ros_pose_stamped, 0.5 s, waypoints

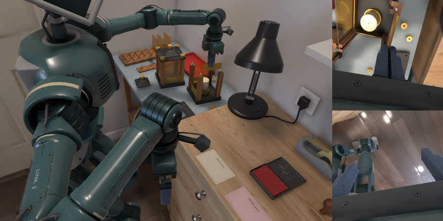R 269 -349 1075, 0 -1 -100, 0 -100 1, 110. L 556 262 997, 0 0 -100, 17 -98 0, 2. Base. Camera 236 -692 1597, 9 74 -67, 99 -13 0
right_pose: {position: {x: 0.2693, y: -0.3487, z: 1.0754}, orientation: {x: 1.000, y: 0.001, z: -0.002, w: 0.003}}
right_gripper: {position: 0.1100}
left_pose: {position: {x: 0.5565, y: 0.2619, z: 0.9974}, orientation: {x: 0.996, y: 0.087, z: 0.000, w: 0.001}}
left_gripper: {position: 0.0022}
base: {forward: 0.0000, left: 0.0000, turn_left: 0.000}

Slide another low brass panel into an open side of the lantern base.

left_pose: {position: {x: 0.5545, y: 0.2607, z: 0.9866}, orientation: {x: 0.996, y: 0.087, z: 0.004, w: -0.001}}
left_gripper: {position: 0.0002}
base: {forward: 0.0001, left: 0.0000, turn_left: 0.000}
